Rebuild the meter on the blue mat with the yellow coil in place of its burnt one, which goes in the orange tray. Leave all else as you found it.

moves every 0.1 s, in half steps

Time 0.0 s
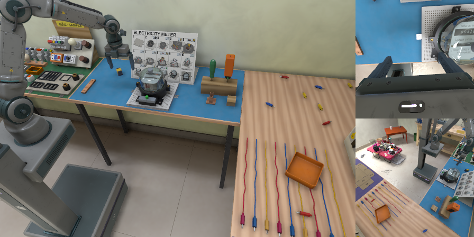C546 R414666500500600500598500479110e345570459

hold
B499500498
B495500491
B489500481
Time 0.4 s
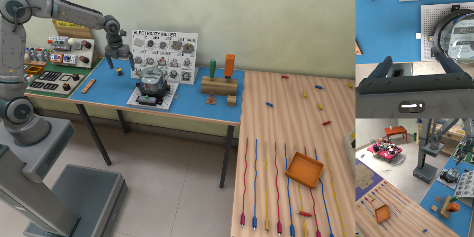C546 R415666498500600500597500478110e345570458

B483500469
R502498497 B478501460
B474501452
B469502445
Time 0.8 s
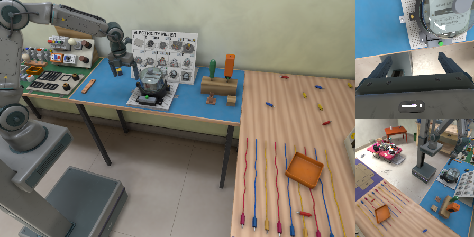C546 R424666475500600500594500466110e349570447

R499500497 B465502439
R499500497 B461502432
B458503427
R500500500 B455503422
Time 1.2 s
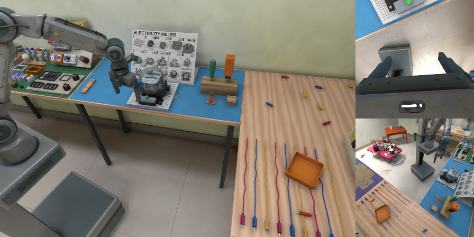C546 R431666436500600500585500448110e353570424

B454504418
B453504417
B452504415
B451504417
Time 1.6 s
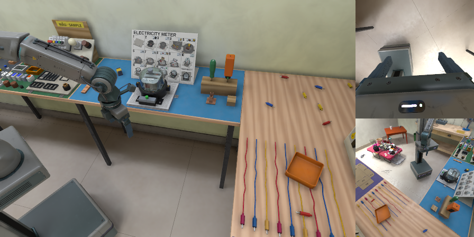C546 R430666388500600500570500429110e351571396

B452504417
B453504419
B456504422
B458504427
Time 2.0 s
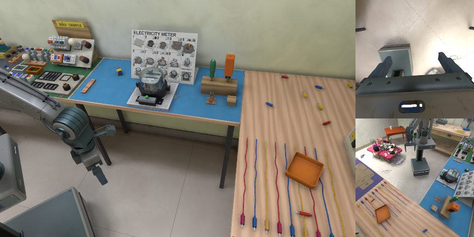C546 R418666342500600500551500414110e343571368

B461503433
B464503441
B468502447
R501500503 B473502454
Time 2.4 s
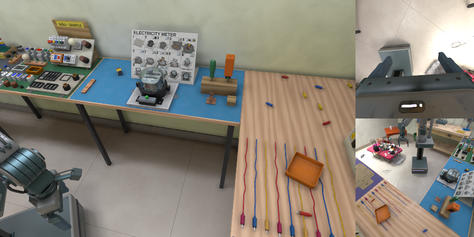C546 R402666311500600500536500407110e332571349

B478502463
B483501471
B488501480
R502500501 B494501488
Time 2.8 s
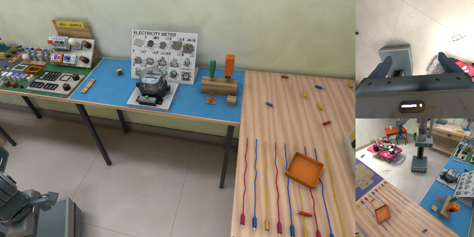C546 R393666299500600500529500404110e325570341

R502500504 B501501494
B508501494
B517501490
B527500484
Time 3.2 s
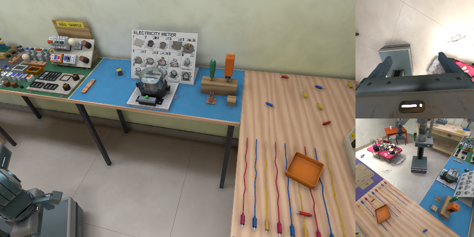C546 R397666301500600500528500404110e327570342

B536500478
R501502498 B543499473
B550499472
B557498469
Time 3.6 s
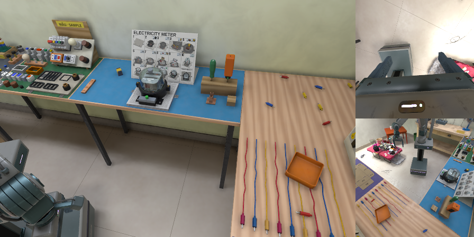C546 R413666298500600500523500403110e344570343

B563498468
B567497467
B570497467
B572497466
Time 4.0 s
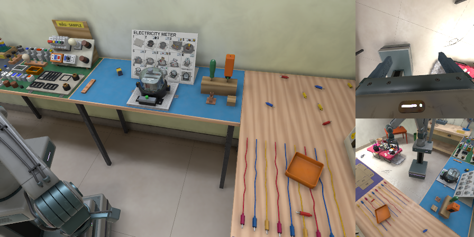C546 R436666292500600500514500401110e370570343

R501500498 B573497468
B573497468
B571497469
B568497471
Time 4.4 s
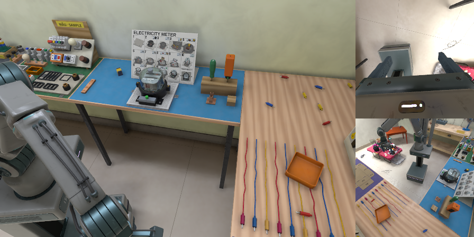C546 R460666283500600500505500400110e400571340

B564497474
B560497477
B554498480
B547498484
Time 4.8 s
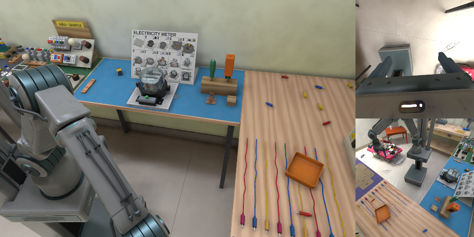C546 R479666275500600500498500400110e424571336

R499500502 B539498487
B530498489
B521499494
R499498502 B513499499
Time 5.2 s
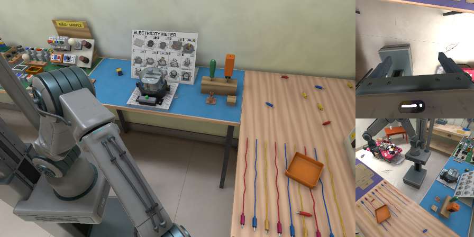C546 R488666271500600500495500400110e437571333

B505499501
B503499506
B505499514
B510499524
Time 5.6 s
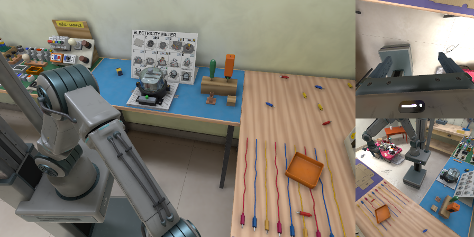C546 R492666274500600500497500400110e439570334

B513499536
R501500503 B516500546
B519500556
B523500564
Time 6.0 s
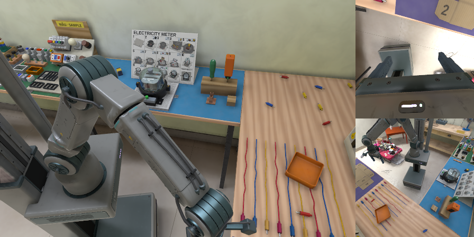C546 R508666289500600500509500400110e447570341

R502500501 B526501572
B528501580
B529502587
B530502590
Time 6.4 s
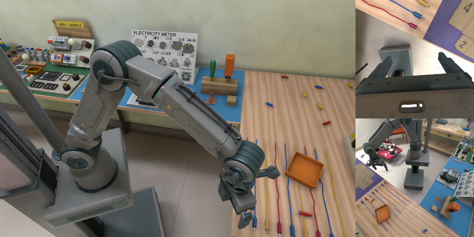C546 R530666319500600500530500404110e459570356

B531503594
B533503594
B533503595
R501500503 B533504593
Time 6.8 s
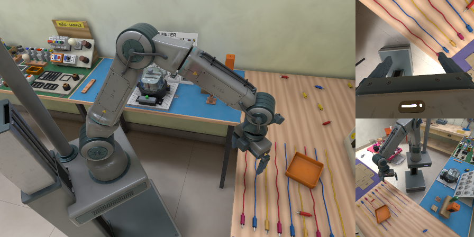C546 R547666359500600500552500415110e469570377

B532504592
B532504588
B530503581
R499500497 B528503576
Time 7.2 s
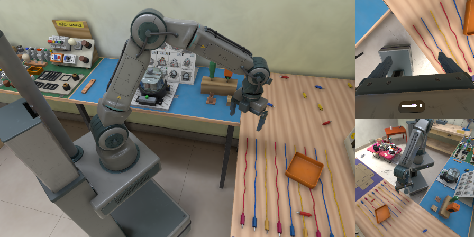C546 R553666401500600500571500430110e473570401

B526503570
B524503563
B521502554
R499498497 B518502545
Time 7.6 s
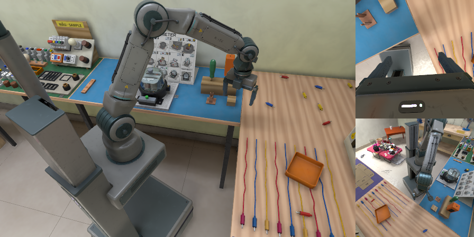C546 R551666432500600500583500444110e473570418

B515502536
R501500498 B511502528
R501500498 B507502518
B504501509
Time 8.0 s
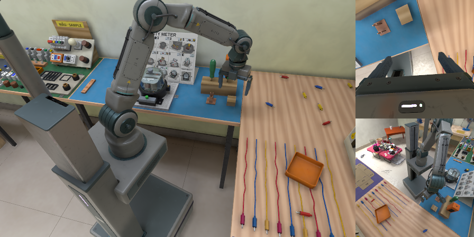C546 R549666445500600500587500450110e471570427

hold
R501500498
hold
hold
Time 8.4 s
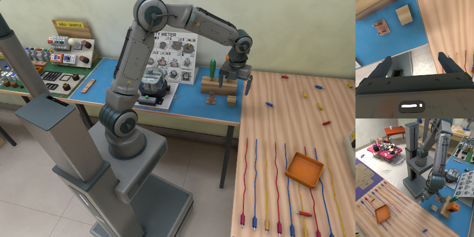C546 R550666445500600500587500450110e472570427

hold
R500486514500512500460 B500500500
R501472534500526500460
R503452560500544500460
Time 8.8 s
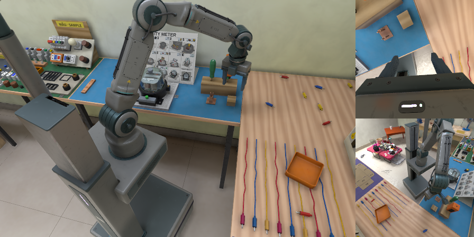C546 R550662449500600500580500440069e471571428

R504438577500560500489
R504430592500572500500
R504432599500578500500
R505450604500580500500
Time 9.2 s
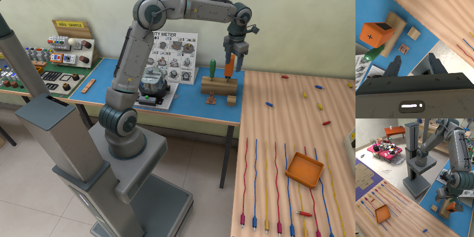C546 R551648469500600500539500408065e469574437

R505470604500580500500
R505486597500576500500
R504494584501568498500
R503498564501550498500
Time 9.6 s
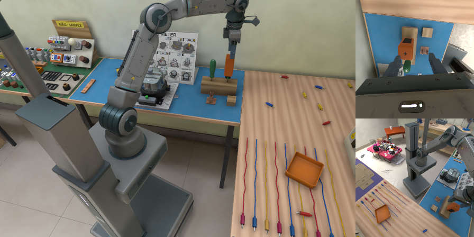C546 R552645488500600500489500401065e472583448

R501498542500534500500
R501498520502518501500
hold
hold
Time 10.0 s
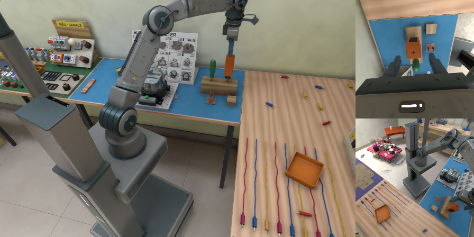C546 R552645492500600500478500403065e474587451

hold
R503522502
R504542505
R502562504
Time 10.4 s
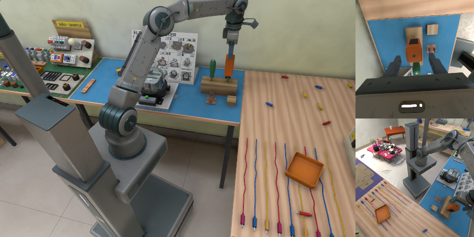C546 R553651492500600500478500402065e474588452

R501570503e494516520
R500572500e495518521
R500570500e499516516
R501558498
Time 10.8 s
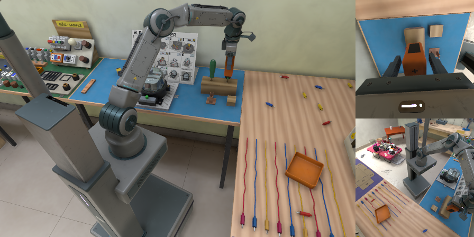C546 R552666492500600500478500402065e474591455

R501542498
R500524500
R500512500
hold
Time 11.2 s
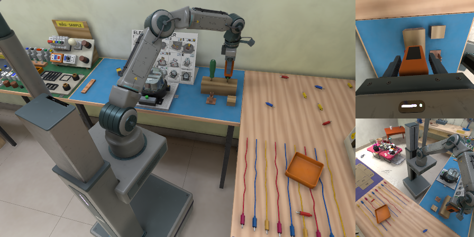C546 R553670492500600500478500402065e474593456

hold
R500500500500502500467
hold
hold
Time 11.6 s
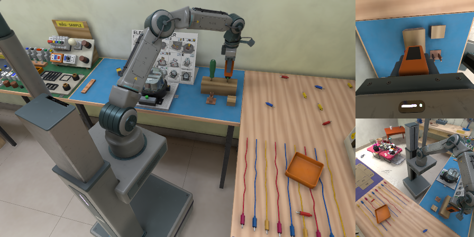C546 R553670492500600500477500403042e474593457

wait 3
R500490500
R500480500
R500460500
R500446500
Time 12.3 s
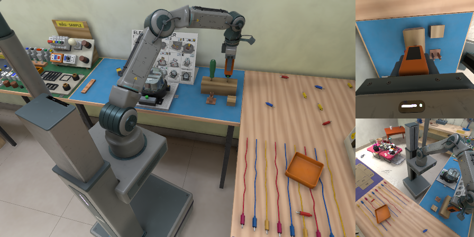C546 R553667492500600500477500403042e474592456

R500432500
R498428499
R496430495
R492440487
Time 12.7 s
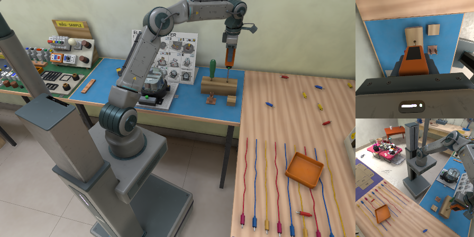C546 R552653492500600500477500403042e474588453

R476464467
R457490445
R439512423
R429522412
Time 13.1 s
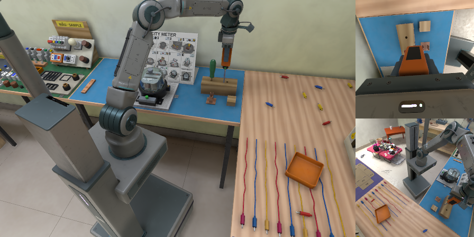C546 R544650482500600500477500403042e465578446

R425528407e431440444
R428530406500502500500
R428536406
R430540407
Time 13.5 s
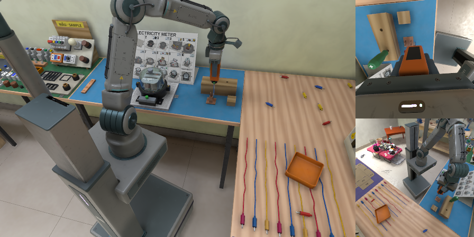C546 R529657463500600501476501403042e452566433

R430544410499502502500
R431546413
R437558422
R446572433
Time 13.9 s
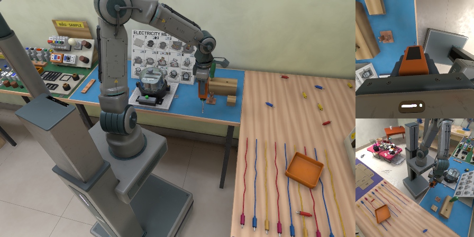C546 R515667445500600501476501403042e446560419

R460590449
R469602460
R476604467
R480594472
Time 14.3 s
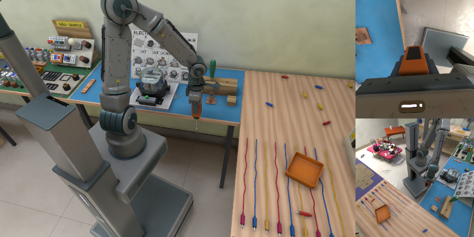C546 R507688435500600500475500403042e451563425

R485572480501500498500
R492548487
R496522495
R498506499
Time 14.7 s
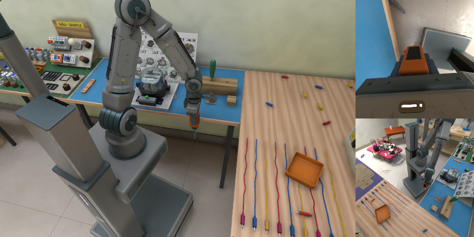C546 R505700432501600500475501403042e458566429

hold
hold
R504498512
R507498526
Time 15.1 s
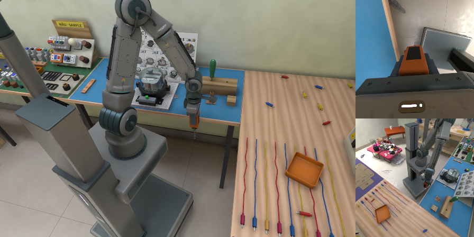C546 R505700433501600501475501403042e458566430

R507498529
R504498522
R505498518
R504498515
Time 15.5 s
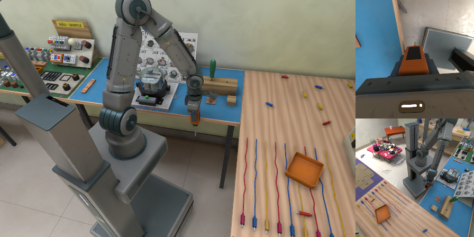C546 R507700438500600500475500403042e458568433

R504498512
hold
hold
hold
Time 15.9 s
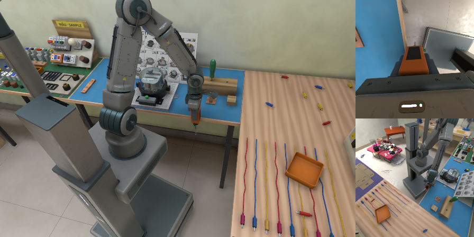C546 R507700439501600500475501403042e458568433

R495498482
R491494467
R489482466
R490464483500496500500
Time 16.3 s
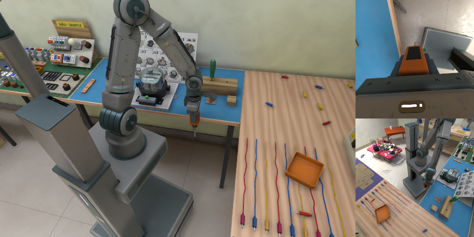C546 R505698434501600501475501403042e457566430

R484434506499490502500
R480406525499484502500
R475392541497480501500
R470392548498476499500
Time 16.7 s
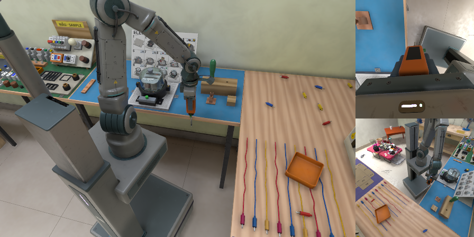C546 R501679440500600500488500401042e445559417

R464396553500474500500
R459400554502470501500
R450408560500466500500
R441416566500462500500
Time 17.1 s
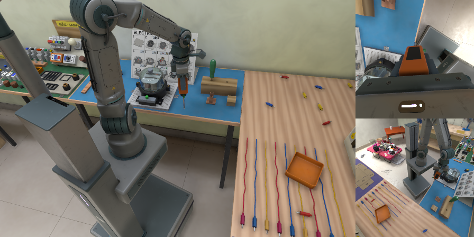C546 R492659452500600500511500401042e439556398

R434420566500460500500
R432422565500458500500
R427422562502458501500
R425422561501458503500
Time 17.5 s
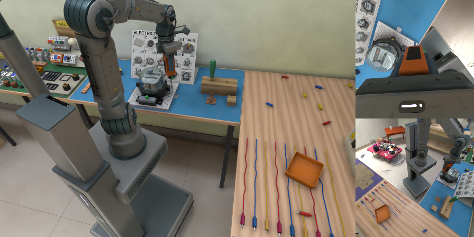C546 R477643466500600500539500408042e438556392

R423422557499458502500
R423426557500458500500
R417442560500456500500
R412460563500452500500
